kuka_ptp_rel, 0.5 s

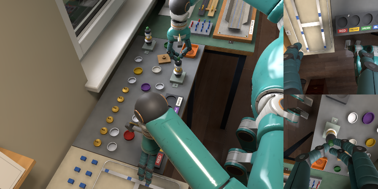R joints 136 45 -78 97 107 -92 52, 474 2 135, 0 0 -100, 86 51 0, 2, tips 0 -11 145, 12 13 147, -12 3 144. L joints -51 92 103 115 111 -104 115, 331 460 175, 0 0 -100, 0 -100 0, 126, tips 0 75 145, 12 -74 147, -12 -74 147. Torso joints 305. Base. Camera 154 717 834, 39 -51 -77, -86 -50 -11

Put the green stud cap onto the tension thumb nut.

R: PTP_REL {A1 0.37, A2 -0.23, A3 0.25, A4 -0.35, A5 0.33, A6 -0.39, A7 0.06}
R: GRIP(0.0)
